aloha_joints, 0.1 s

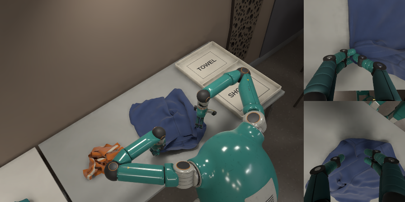R joints 106 63 -61 134 99 -95 -29, 353 -117 898, -1 1 -100, -56 83 1, 47, tips 0 -33 146, 12 31 147, -12 31 147. L joints 95 79 -64 143 -97 86 -3, 371 190 849, 14 -2 -99, 0 -100 2, 0, tips 0 3 142, 12 -5 145, -12 -7 145. Torso joints 382. Base. Camera -383 630 2367, 55 -32 -77, -57 -82 -7
[1.651, 1.383, -1.109, 2.491, -1.691, 1.493, -0.059, 0.00, 0.000, 0.003, 0.142, 0.012, -0.005, 0.145, -0.012, -0.007, 0.145, 1.841, 1.100, -1.064, 2.342, 1.731, -1.653, -0.498, 0.37, 0.000, -0.033, 0.146, 0.012, 0.031, 0.147, -0.012, 0.031, 0.147, 0.382, 0.000, 0.000, 0.000]

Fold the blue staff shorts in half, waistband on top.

[1.651, 1.383, -1.108, 2.491, -1.690, 1.492, -0.060, 0.00, 0.000, -0.015, 0.130, 0.012, 0.011, 0.136, -0.012, 0.009, 0.136, 1.823, 1.087, -1.068, 2.343, 1.708, -1.653, -0.622, 0.37, 0.000, -0.031, 0.146, 0.012, 0.032, 0.147, -0.012, 0.031, 0.147, 0.382, 0.000, 0.000, 0.000]
